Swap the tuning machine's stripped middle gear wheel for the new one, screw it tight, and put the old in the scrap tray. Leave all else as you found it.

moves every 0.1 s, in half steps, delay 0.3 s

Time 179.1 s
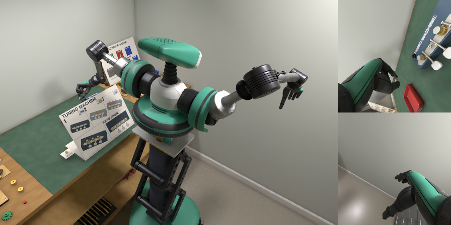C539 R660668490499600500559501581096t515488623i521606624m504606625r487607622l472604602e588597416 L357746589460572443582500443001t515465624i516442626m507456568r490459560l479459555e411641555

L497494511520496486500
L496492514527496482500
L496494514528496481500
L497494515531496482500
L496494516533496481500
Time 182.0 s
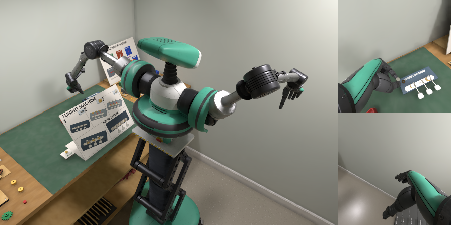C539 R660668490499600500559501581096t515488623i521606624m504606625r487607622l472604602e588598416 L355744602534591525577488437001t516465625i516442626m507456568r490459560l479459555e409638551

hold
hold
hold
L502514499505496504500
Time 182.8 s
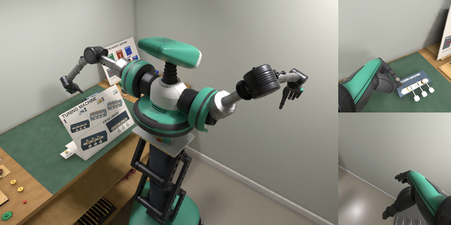C539 R660668490499600500559501581096t515488623i521606624m504606625r487607622l472604602e588598416 L354744603544583534574489433001t516465625i516442626m507456568r490459560l479459555e408646552

L501526497508494507500
L502514499
L500504500501498502500
L500500500
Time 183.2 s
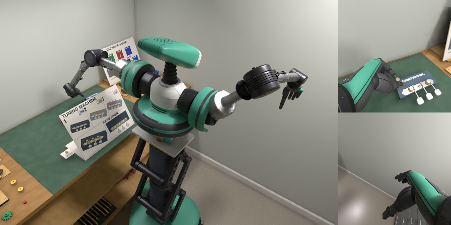C539 R660668490499600500559501581096t515488623i521606624m504606625r487607622l472604602e588598416 L354752603537582543578498437001t515465625i516442626m507456568r490459560l479459555e408651552

hold
hold
hold
hold
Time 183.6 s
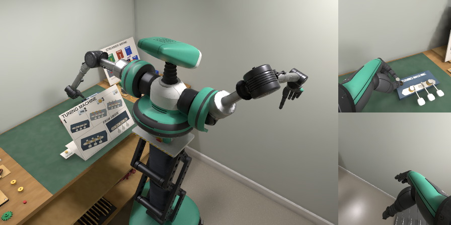C539 R660668490499600500559501581096t515488623i521606624m504606625r487607622l472604602e588598416 L355754603535582545579500439001t515465625i516442626m507456568r490459560l479459555e408653553

L505502504
L511504510
L514504513
L513504511
L510508508
L505512504
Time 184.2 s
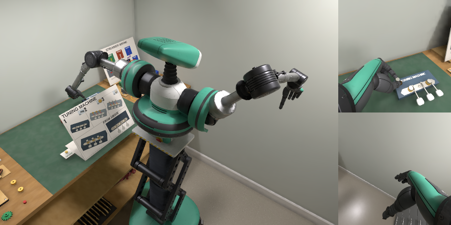C539 R660668490499600500559501581096t515488623i521606624m504606625r487607622l472604602e588598416 L356755604535582545579500439001t515465625i516442626m507456568r490459560l479459555e408652553

L504510502
L500506500
hold
L499504498
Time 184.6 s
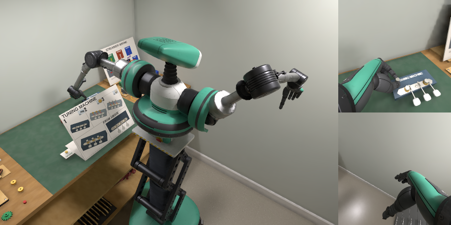C539 R660668490499600500559501581096t515488623i521606624m504606625r487607622l472604602e588598416 L358756606535582545579500439001t515465625i516442626m507456568r490459560l479459555e408653553

L499504498
L499504498
L500504500
L500504500
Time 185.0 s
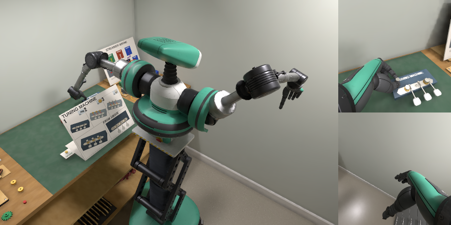C539 R660668490499600500559501581096t515488623i521606624m504606625r487607622l472604602e588598416 L358757606535582545579500439001t515465625i516442626m507456568r490459560l479459555e408654553

hold
L500502500
hold
hold
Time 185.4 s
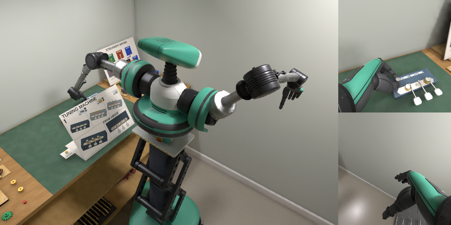C539 R660668490499600500559501581096t515488623i521606624m504606625r487607622l472604602e588598416 L357758606535582545579500439001t515465625i516442626m507456568r490459560l479459555e408655554

hold
hold
hold
L499500498
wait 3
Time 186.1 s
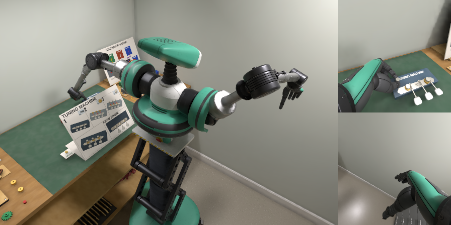C539 R660668490499600500559501581096t515488623i521606624m504606625r487607622l472604602e588598416 L357759606535582545579500439001t515465625i516442626m507456568r490459560l479459555e408656554

L500500500t500497499i500503499
Lt501500500i500501500
Lt500501500i500499500
Lt500501500i500498500
Lt500502500i500498500
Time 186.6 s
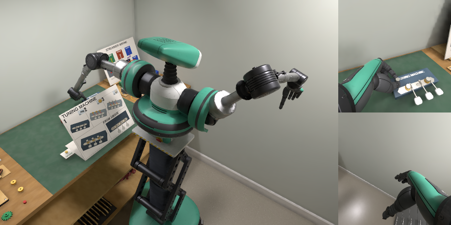C539 R660668490499600500559501581096t515488623i521606624m504606625r487607622l472604602e588598416 L357759605535582545579500439001t515465625i516442626m507456568r490459560l479459555e408656554

Lt500503500i500497500
Lt500506499i499494499m500500502r500500502l500500502
Lt500504499i499496499
Lm500499503r500500503
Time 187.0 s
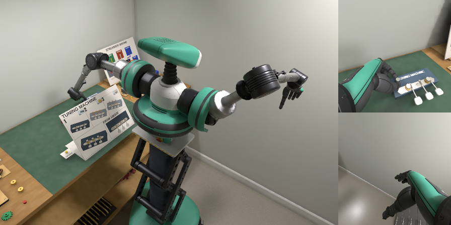C539 R660668490499600500559501581096t515488623i521606624m504606625r487607622l472604602e588598416 L357759605535582545579500439004t515467625i516440626m507456568r490459560l479459555e408656554

Lm500500502l500500502
Lm500500502r500500502
Lt500499500m500500502r500500502
Ll500501501
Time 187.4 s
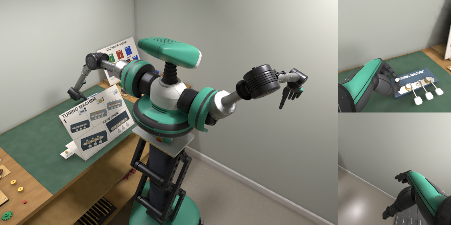C539 R660668490499600500559501581096t515488623i521606624m504606625r487607622l472604602e588598416 L357759605535582545579500439011t515472624i515435625m507456571r490459563l478460557e408656554

Lm499500502
Lr500501501
Ll501501501
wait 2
L502478499t500504500i500496500
L504458500498502501500
L511452496492510510500
L521460492485518518500
